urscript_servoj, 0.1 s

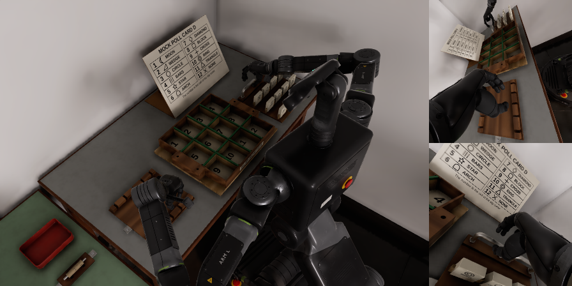R joints 88 68 -99 102 45 -31 50, 574 -320 83, 29 6 -96, 94 19 29, 30, tips 15 25 124, 24 69 125, 6 70 125, -10 40 66, -22 39 60. L joints 102 113 -89 134 116 -68 -39, 255 347 165, 0 0 -100, -54 84 0, 30, tips 15 -25 124, 24 -70 125, 7 -69 125, -10 -41 66, -22 -39 60. Torso joints 254. Base. Camera -261 634 1150, 48 -42 -77, -66 -75 1
servoj([1.5416, 1.1812, -1.7314, 1.7828, 0.7827, -0.5390, 0.8749]) # right
rq_move(176) # right
set_thumb([0.015, 0.025, 0.124]) # right
set_index([0.024, 0.069, 0.125]) # right
set_middle([0.006, 0.070, 0.125]) # right
set_ring([-0.010, 0.040, 0.066]) # right
set_little([-0.022, 0.039, 0.060]) # right
servoj([1.7886, 1.9653, -1.5583, 2.3343, 2.0195, -1.1890, -0.6753]) # left
rq_move(176) # left
set_thumb([0.015, -0.025, 0.124]) # left
set_index([0.024, -0.070, 0.125]) # left
set_middle([0.007, -0.069, 0.125]) # left
set_ring([-0.010, -0.041, 0.066]) # left
set_little([-0.022, -0.039, 0.060]) # left
set_torso([0.254])
set_base([0.000, 0.000, 0.0000])

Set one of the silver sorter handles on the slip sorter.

servoj([1.5200, 1.1741, -1.7499, 1.7695, 0.7304, -0.5035, 0.9135]) # right
rq_move(186) # right
set_thumb([0.015, 0.028, 0.124]) # right
set_index([0.024, 0.067, 0.125]) # right
set_middle([0.006, 0.068, 0.125]) # right
set_ring([-0.010, 0.040, 0.065]) # right
set_little([-0.021, 0.039, 0.060]) # right
rq_move(175) # left
set_thumb([0.015, -0.024, 0.124]) # left
set_middle([0.006, -0.069, 0.125]) # left
set_ring([-0.010, -0.040, 0.065]) # left
set_little([-0.021, -0.039, 0.060]) # left
set_base([0.000, 0.000, -0.0002])
